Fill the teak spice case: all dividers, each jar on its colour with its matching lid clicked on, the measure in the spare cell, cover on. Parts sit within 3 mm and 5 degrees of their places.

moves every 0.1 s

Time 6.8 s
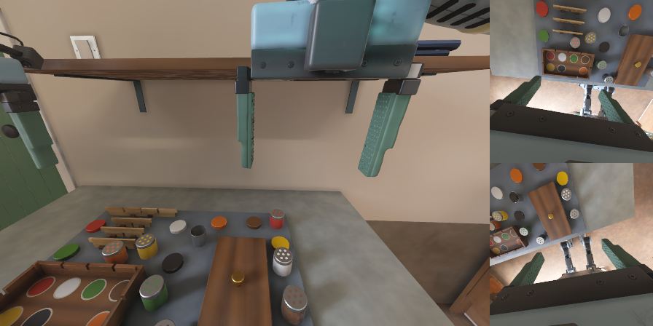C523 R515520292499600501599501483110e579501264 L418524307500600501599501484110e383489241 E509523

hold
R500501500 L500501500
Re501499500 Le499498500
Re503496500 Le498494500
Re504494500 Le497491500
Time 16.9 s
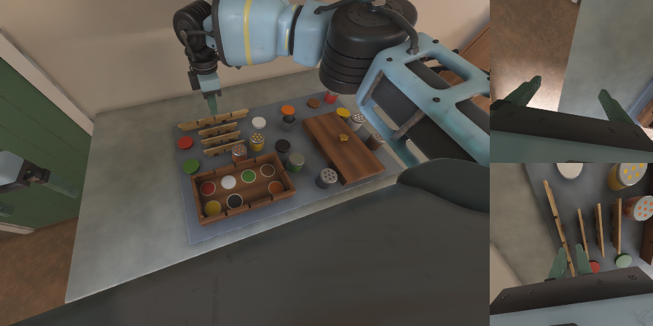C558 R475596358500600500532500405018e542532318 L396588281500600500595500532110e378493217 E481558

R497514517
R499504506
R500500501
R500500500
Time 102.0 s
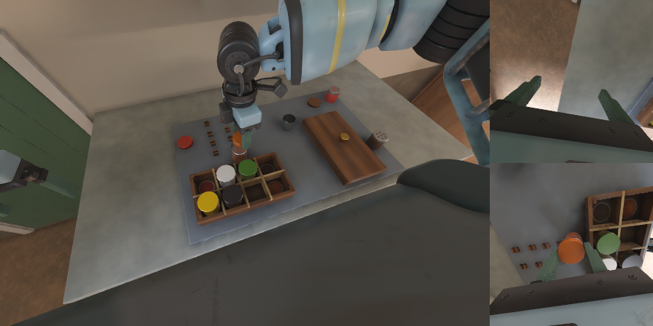C558 R498593325500600500540500408048e573520319 L396587280500600500595500532110e378493216 E481558

R493513494
R492518494
R496517498
R500514501500501500500
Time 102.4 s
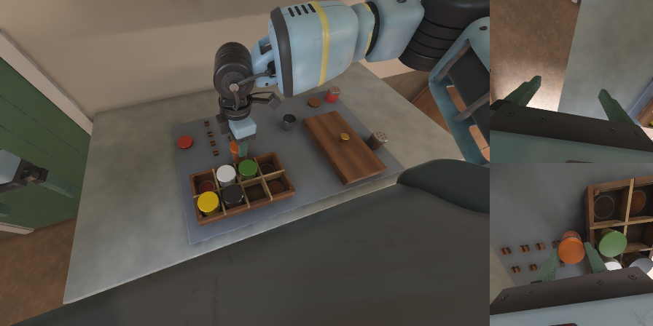C558 R496599324500600500540500408048e570524320 L396587280500600500595500532110e379493216 E481558

R501511501
R500510500
R500512500
R501512500
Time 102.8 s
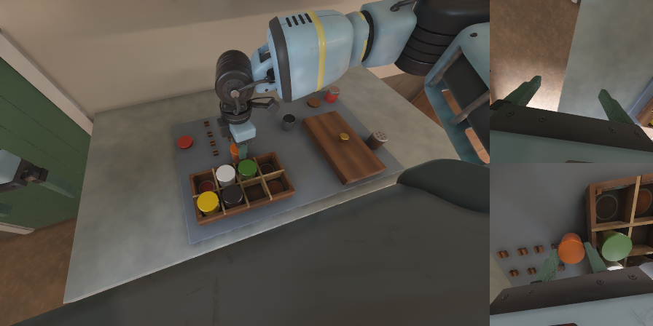C558 R495602324500600500539500408048e570526321 L396587281500600500595500532110e378493217 E481558

R500512500
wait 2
R501506500
R501499500
R500492500
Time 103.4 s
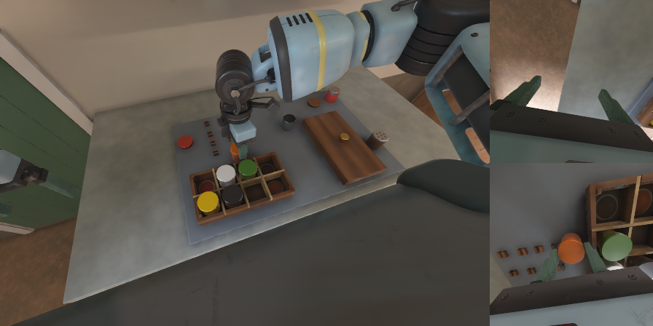C558 R496602324500600500539500408048e570525321 L396587280500600500595500532110e379493216 E481558

R500483500
R500475499
R502470498e504482496
R509470491
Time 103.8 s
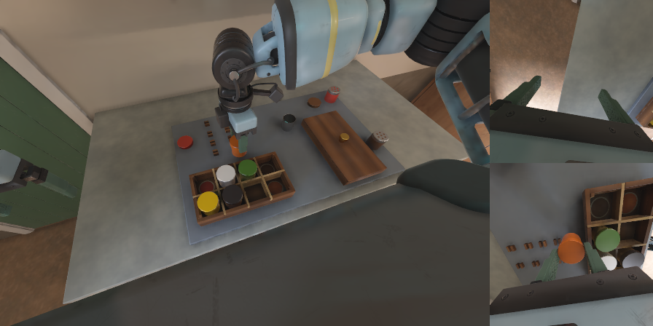C558 R496594324500600500539500408048e572520320 L396587280500600500595500532110e378493216 E481558

R517473482
R526484472
R533495465
R536500462e532495491
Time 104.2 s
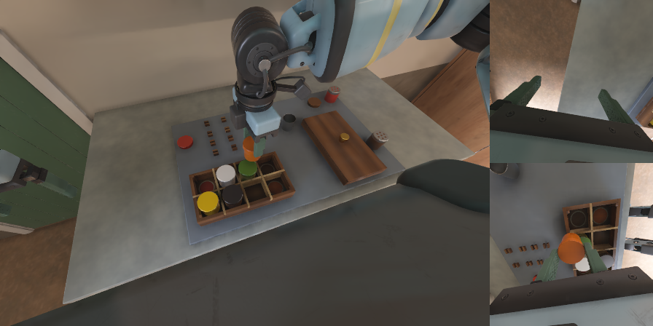C558 R507585312500600500539500408048e583515317 L396587280500600500595500532110e378493216 E481558

R535502463e530494490
R530509469e524502493
R522515477
R512511487
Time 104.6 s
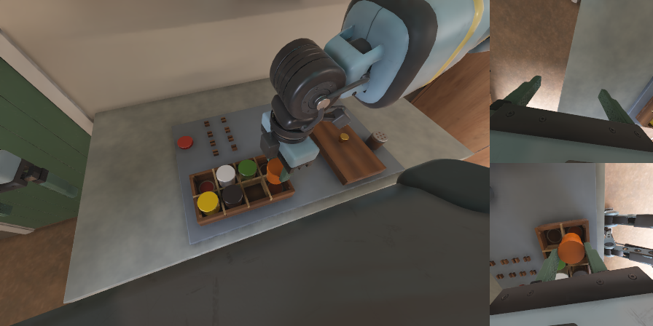C558 R519588299500600500539500408048e594516314 L396587281500600500595500532110e378493216 E481558

hold
hold
hold
hold
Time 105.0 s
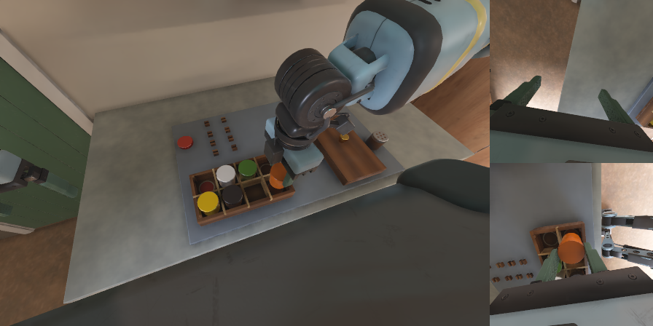C558 R521589297500600499539499408048e594517314 L396587281500600500595500532110e378493216 E481558

R499514500
R499526500501500500500
R500525500
R500518500
